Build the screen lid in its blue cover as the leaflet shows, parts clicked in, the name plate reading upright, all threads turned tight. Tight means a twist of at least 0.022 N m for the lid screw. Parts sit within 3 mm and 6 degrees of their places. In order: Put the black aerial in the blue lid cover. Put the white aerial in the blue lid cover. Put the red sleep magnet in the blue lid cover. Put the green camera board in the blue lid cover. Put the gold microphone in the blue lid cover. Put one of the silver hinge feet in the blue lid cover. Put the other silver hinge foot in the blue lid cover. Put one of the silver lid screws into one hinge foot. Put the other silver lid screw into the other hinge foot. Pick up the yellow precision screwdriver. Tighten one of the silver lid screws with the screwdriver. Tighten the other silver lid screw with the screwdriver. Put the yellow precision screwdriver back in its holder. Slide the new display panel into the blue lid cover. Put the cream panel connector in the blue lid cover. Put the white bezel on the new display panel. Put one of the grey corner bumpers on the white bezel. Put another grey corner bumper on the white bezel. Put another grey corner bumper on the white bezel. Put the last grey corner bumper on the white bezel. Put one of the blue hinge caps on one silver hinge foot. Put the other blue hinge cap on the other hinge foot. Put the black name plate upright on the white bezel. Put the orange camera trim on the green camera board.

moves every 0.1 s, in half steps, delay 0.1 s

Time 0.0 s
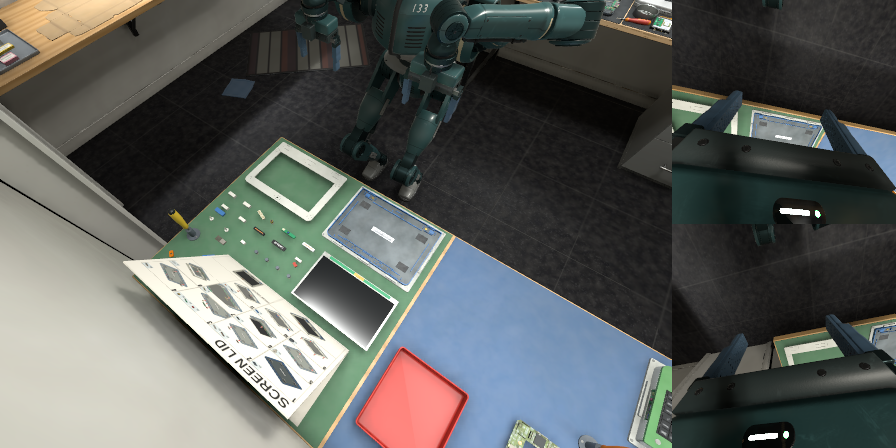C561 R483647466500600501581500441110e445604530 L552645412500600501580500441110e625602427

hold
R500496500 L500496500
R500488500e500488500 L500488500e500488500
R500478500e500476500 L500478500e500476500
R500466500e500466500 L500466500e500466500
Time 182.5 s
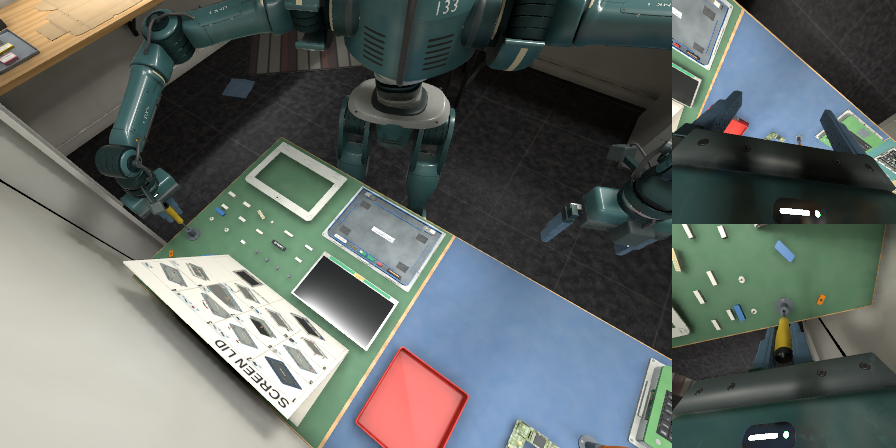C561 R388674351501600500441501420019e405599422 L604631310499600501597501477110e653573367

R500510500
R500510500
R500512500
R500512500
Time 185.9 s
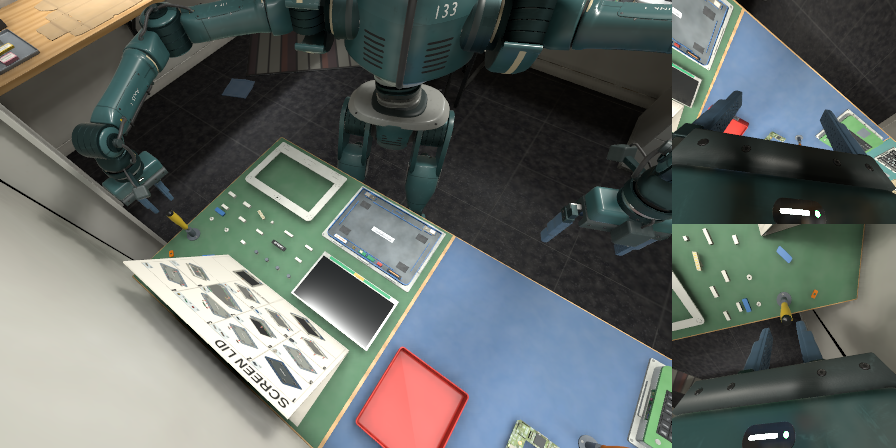C561 R388659352501600500440500420034e404597425 L603631310499600500597501477110e653574366

B520505462
B516504470
hold
hold
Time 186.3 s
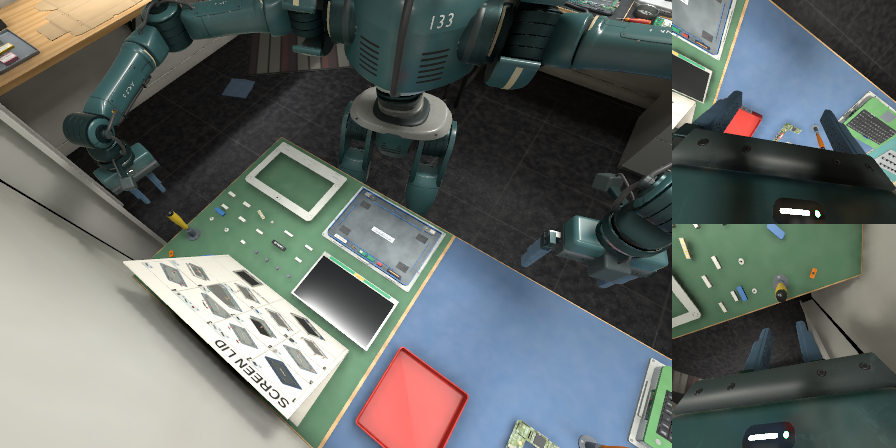C561 R380660358501600500433501426034e403597430 L591631296500600501595501468110e645574348

hold
hold
hold
hold
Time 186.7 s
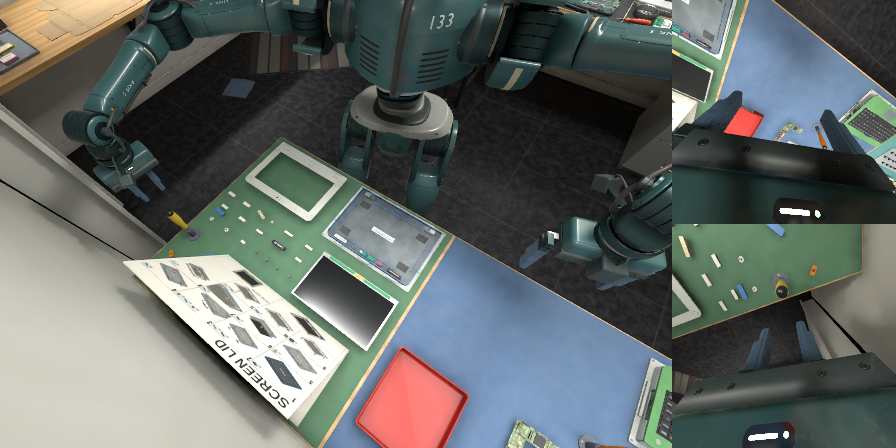C561 R380659359501600500433501426034e403597430 L591631296500600501595501467110e645574348

hold
R522496496500494500500 L484512499500502500460
R543494490500488500522 L466526497500504502460
R555494483500480500500 L445542494502506502460
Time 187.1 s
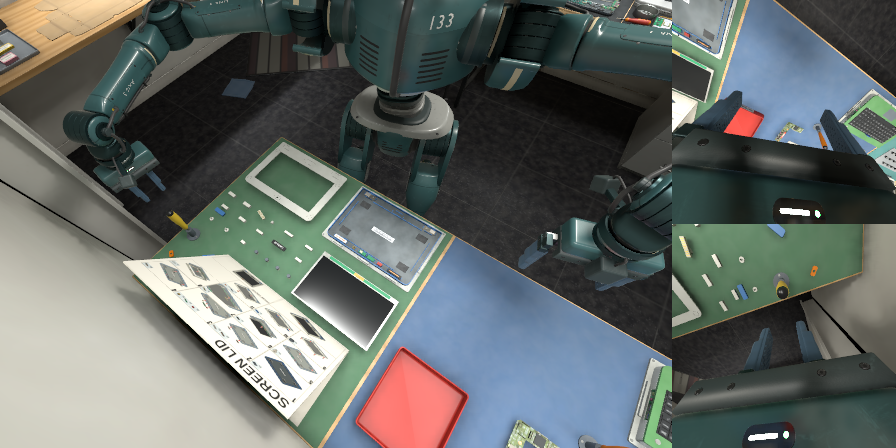C561 R382659359501600500434501425034e403597430 L590632296500600501594501467110e645574347

R564494475498470498500 L431552494502508502460
R583494463498458496500 L423556492502510504464
R601496456498450496500 L423558492500510504500
R610506451496446498500 L423560492500510504500e440506457
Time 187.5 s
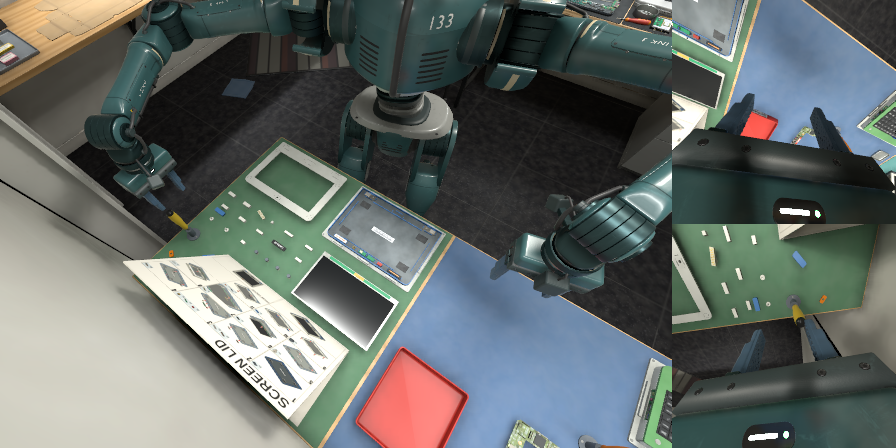C561 R397658354502600499452500412056e404597429 L576642295498600502592503462074e636575339

R610520451496446498500 L421560492502508504500e436510459
R606534453496446496500 L419560493502508504500e432520459
R603542455496448496500 L421560492500510504500e433524463
R605544455496448498500 L421558492500510506500e431526468
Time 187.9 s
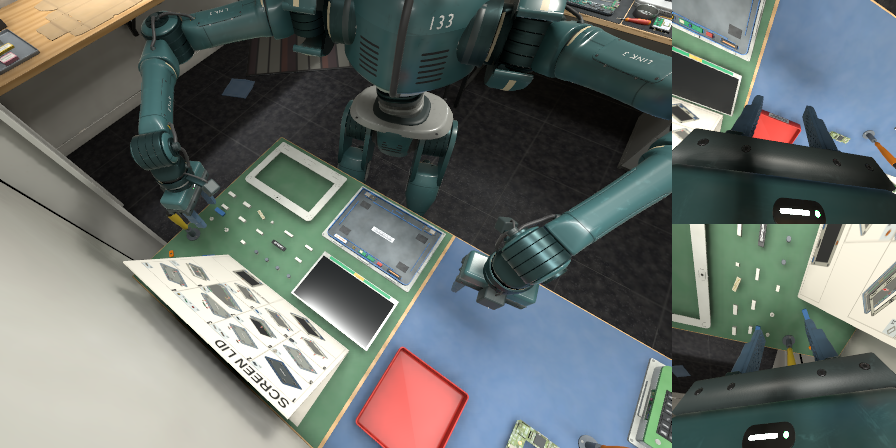C561 R420661343504600498491498400056e405599419 L559655293496600504589505456056e621577329

R605544453496450498500 L423558492500510506500
R605546453496450498500 L421558492500510504500
R605546453494448499500e534522431 L421560492500510504500
R605546455492448499500e540518428 L421560494500508504500
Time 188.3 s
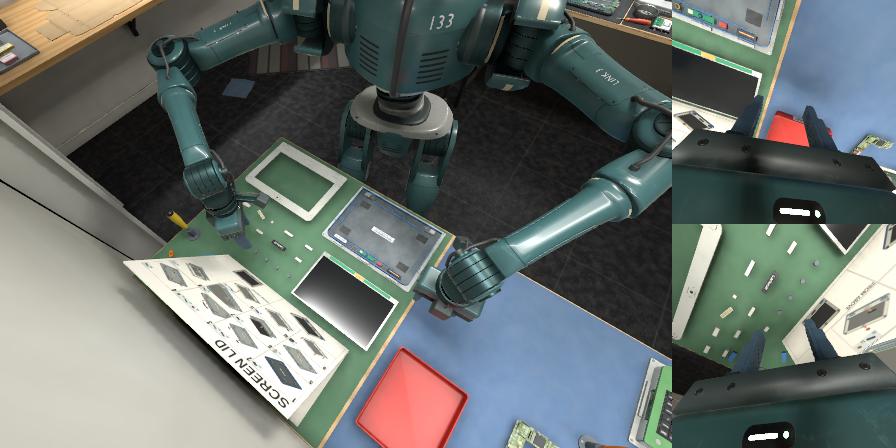C561 R443671333506600497529495404056e411605404 L542668292493600506586509449056e606584323

R605544455492450499500e546524430 L423556494500508504500
R601542456494450500500 L431552494500508504500
R593540458494454500500 L439548493500508504500
R581538465494460500500 L449542494500506504500
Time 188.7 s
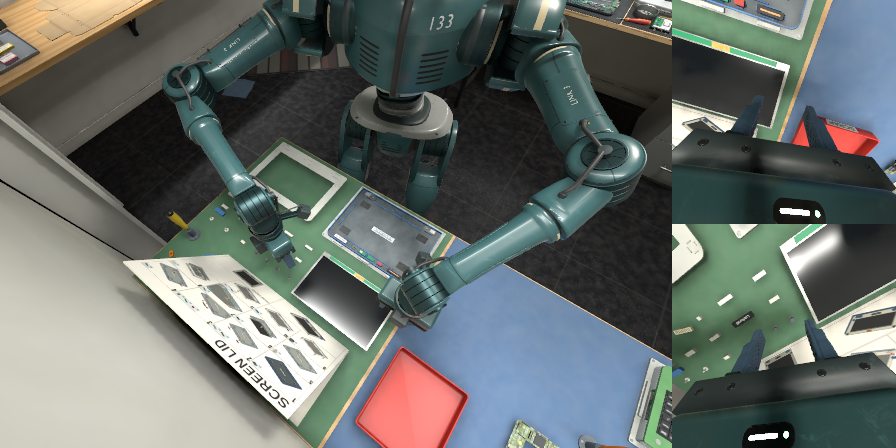C561 R465681324509599495563491423056e421610389 L525680291491599507582511444056e590594321

R564536473494468499500 L462536497500504502500
R539532483496480498500 L480530498
R517528493498492500500 L492524499498502500500
R506516498 L498514498
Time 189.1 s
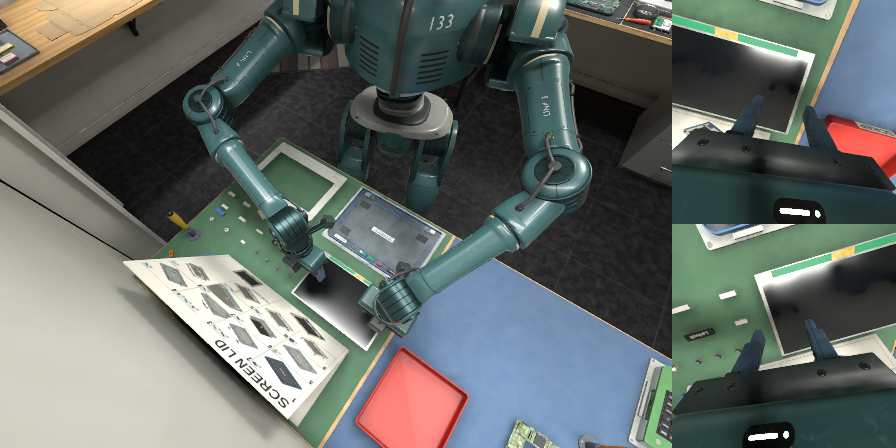C561 R479689318510599494579488440056e430615380 L517689290490599509580513441056e580602322

hold
R500500500500500500500
hold
R500502500 L500500500
R502512498 L498512502
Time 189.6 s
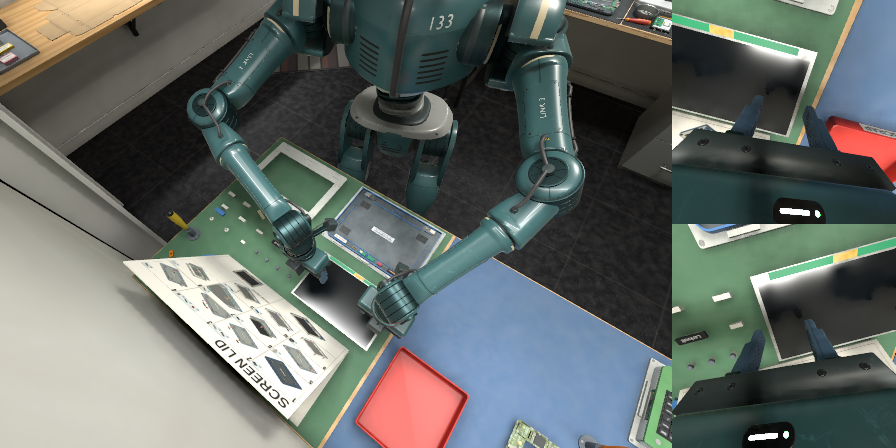C561 R480691318510599493580488441056e431616380 L517691290490599508580513441056e579603322

R504522498 L496522502
R504524498 L496524502
R502518498 L498520502
R504510498 L498512502
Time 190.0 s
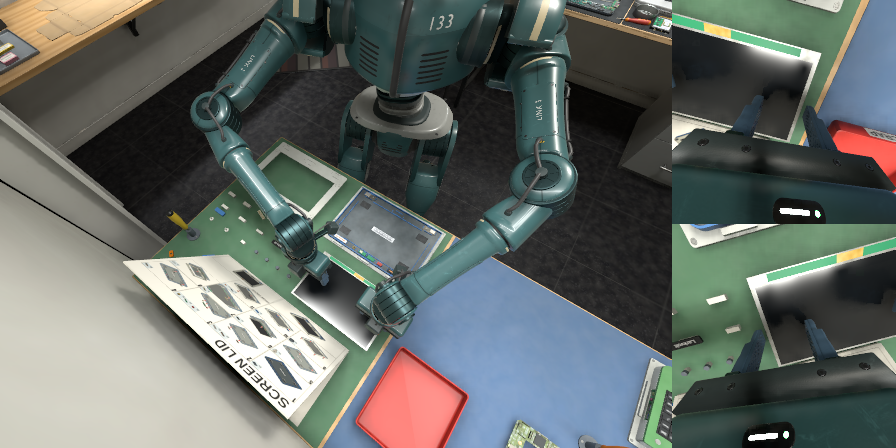C561 R481695317510599493580488441056e433618379 L516694290490599508580513441056e578606322

R504506498 L496504502
R502502498
L498500502
hold
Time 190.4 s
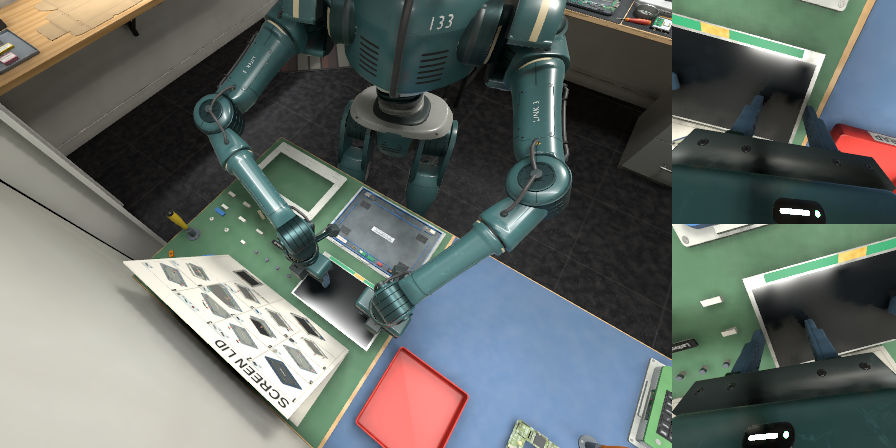C561 R481696317510599493580488441056e434618379 L516696291490599508580513441057e577607323

hold
R504500498 L496500502
R506500498
R506500496 L494500504
R508500495 L493500507502500502500
hold
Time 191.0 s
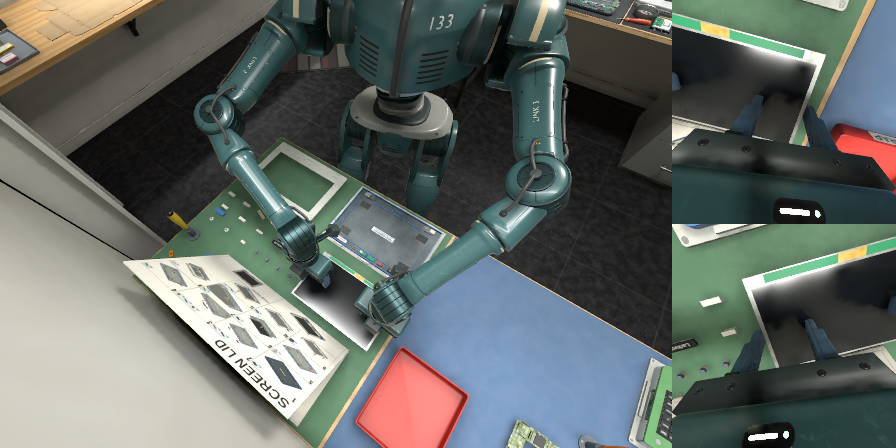C561 R481696317510599494580489441057e434618378 L515696291490599507580512441057e577607323

R510500495
hold
hold
R510494495 L491496507
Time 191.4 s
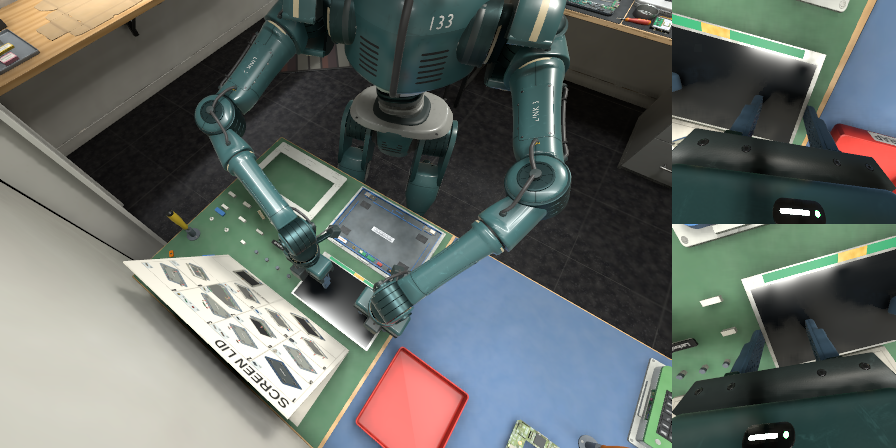C561 R481696316509599494580489441058e435618378 L515696291490599507580512441058e577607323

R510484495 L491486507
R517478507 L497480518
R526480524 L509482535
R537488539 L518490553
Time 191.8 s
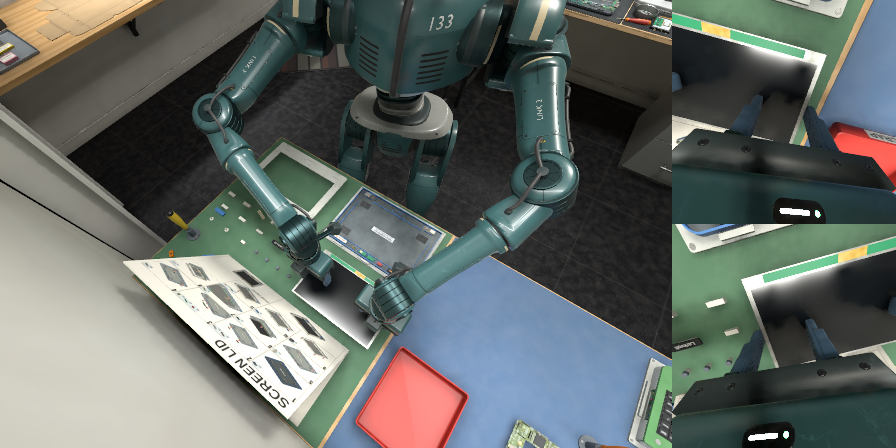C561 R482694318509599494580490441058e434617378 L516693292491599507580512441058e578605322

R542494549 L523496562
R547496554 L526500568
R547496556 L528500570
R547498558 L528498570
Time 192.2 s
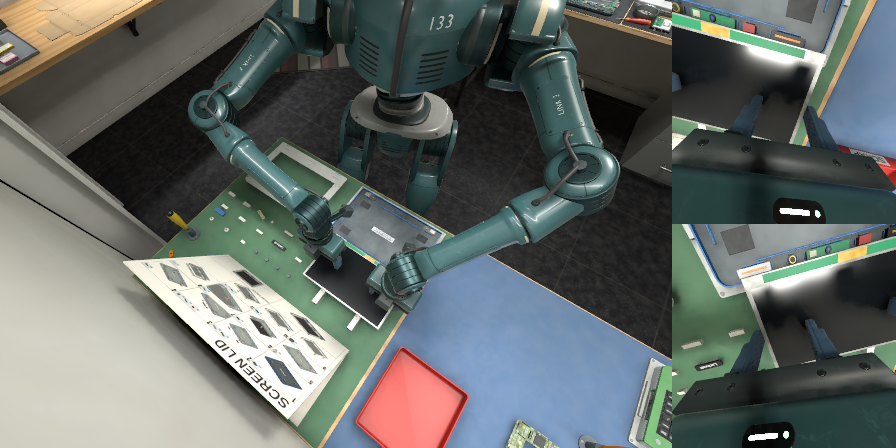C561 R489693330508599494580490441058e431617381 L524693304491599507580511441058e588600321

R547498558 L528498570
R547498558 L528498570
R547498556 L528498570
R545496555 L528498568
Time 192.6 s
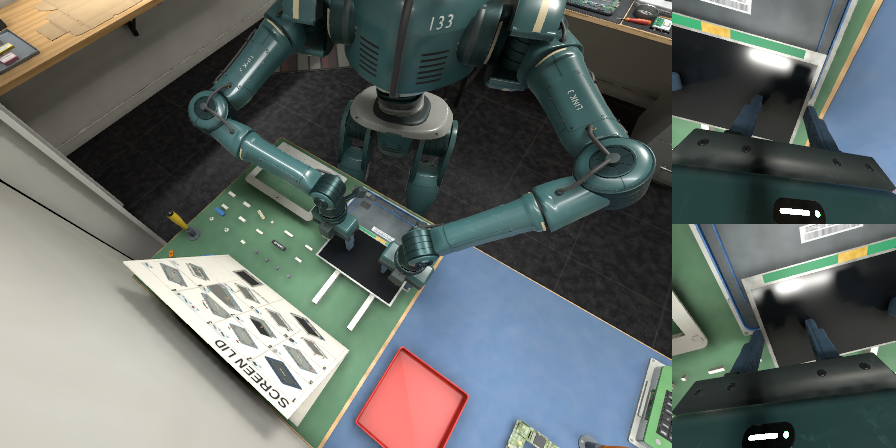C561 R497693343508599494580490441058e430619383 L532693317491599507580511441058e597596321

R545496555 L528500566
R542498551 L525500562
R540498545 L521498556
R533498537 L518498549
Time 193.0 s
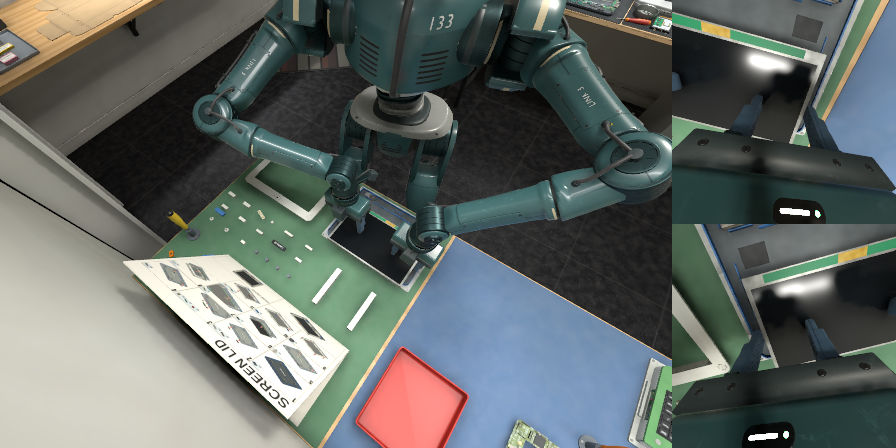C561 R505694355508599494580490441058e430622383 L539693329491599507580511441058e604594322

R531500530 L513502541
R524504520 L507508532
R517510509 L500514520
R510512499 L495512512
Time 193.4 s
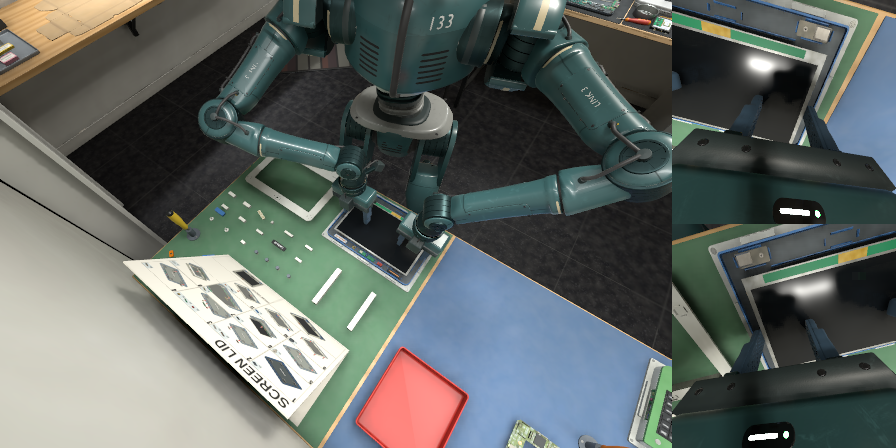C561 R509695362508599494580490441058e432625383 L543694336491599507580511441058e608594323

hold
L493500507
hold
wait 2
R508498495 L493502507500500506500
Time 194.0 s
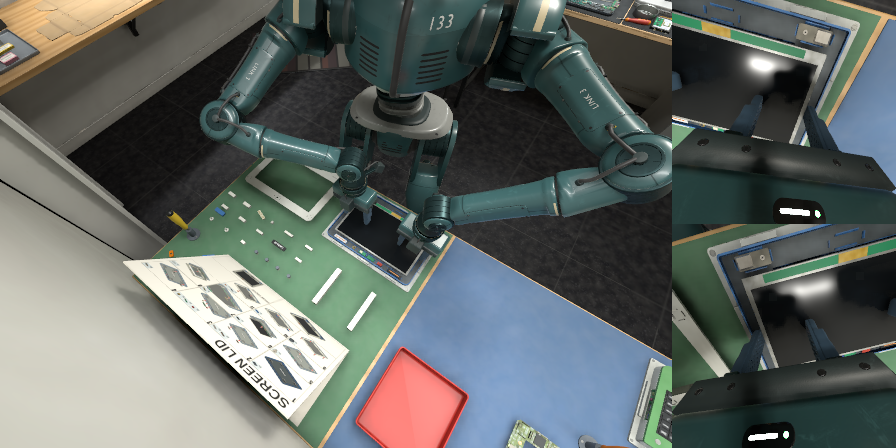C561 R509696362508599495580490441058e432626383 L543696336491599507580511441058e607596323

R508502495496498496500 L493504509
R508502495 L493504509
R505500494 L493502507
hold
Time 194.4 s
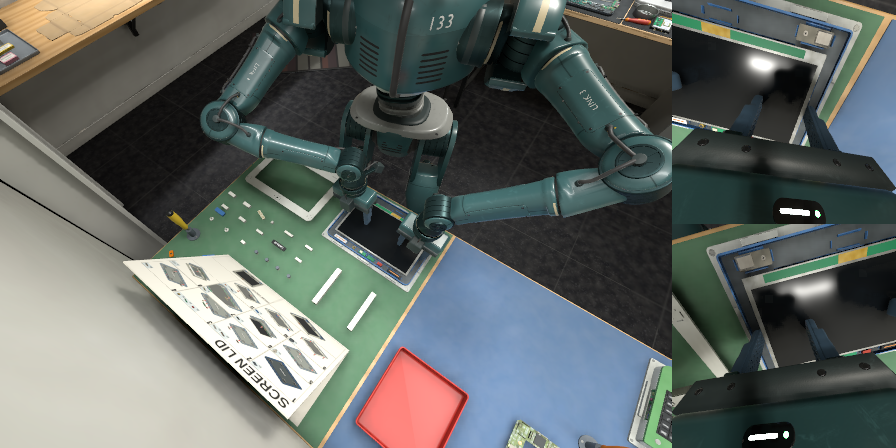C561 R509697363509599494580490441058e432626384 L543697336490599506580512441058e608596323

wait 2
R508498495
hold
R508498495496500498500
R508498495 L492500505
R508500495 L492502505
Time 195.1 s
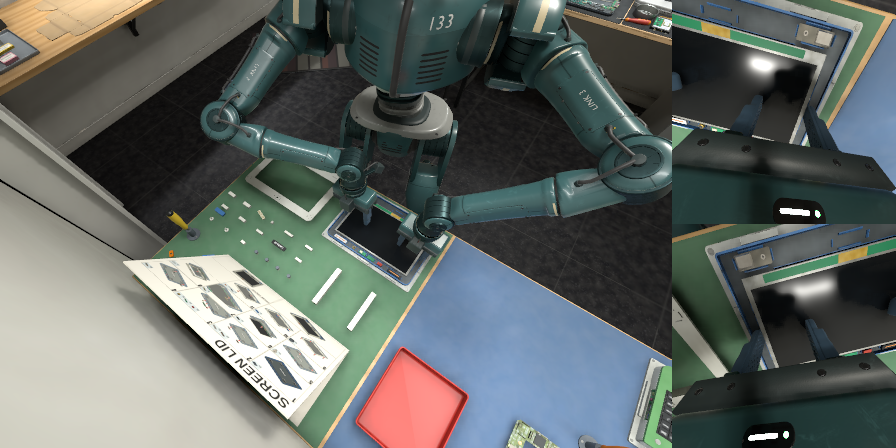C561 R509697363508599493580490441058e433626384 L543697336490599506580512441058e608597323

R508500495498500496500
L493500507
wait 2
R506498498 L494498504
R502498500 L498498502e514512505
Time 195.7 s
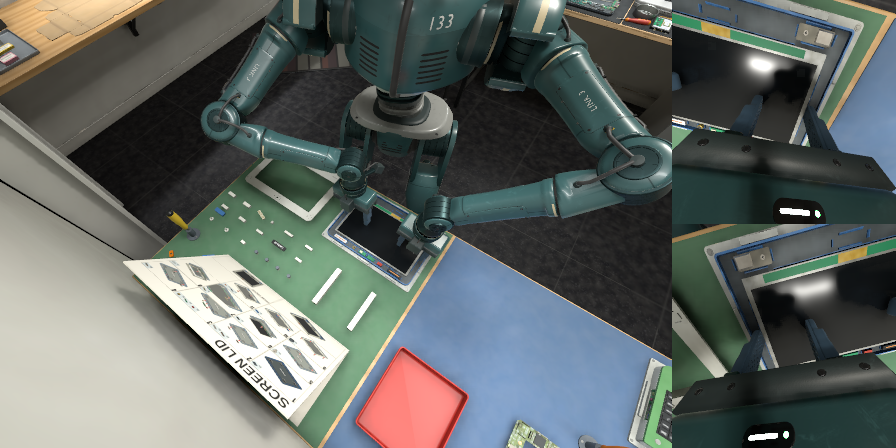C561 R509698363508599494580489441058e433626384 L543697336490599506580512441058e608597323

R500498500 L500498500e523514506
R498498502 L504498498e521512506
hold
L502500498
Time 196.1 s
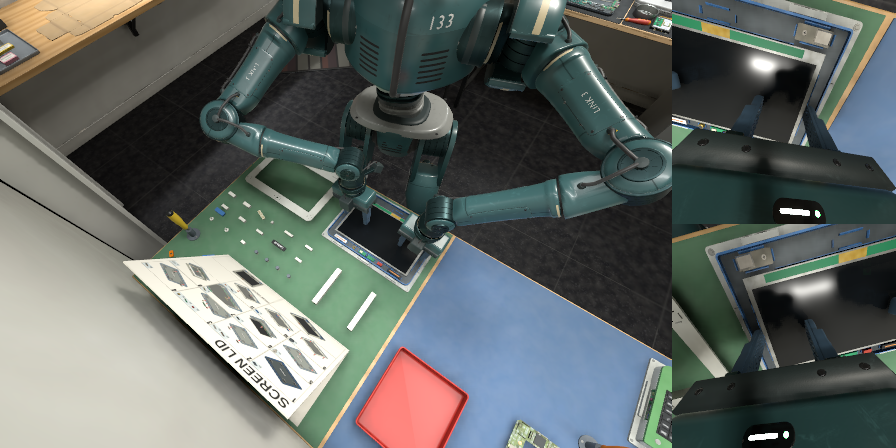C561 R508697363510599493580488441056e432626385 L544697336489599507580513441056e611599324

hold
hold
R500492500 L500492500
R494482500 L502478500
R468472503500504502500 L515456493498498500500
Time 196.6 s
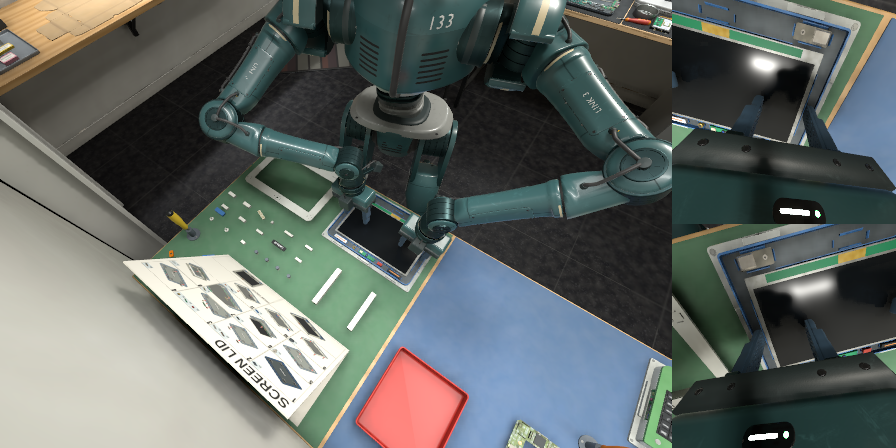C561 R508697363510599492580488441056e431626385 L544696336489599507580513441056e611599324

R436468503502506502487 L535438483498494498500
R406478504504512502500 L566436472500488494500e585474533
R386492505506516503500 L591444462499484492500
R380500506506516503500 L607450455500484494500
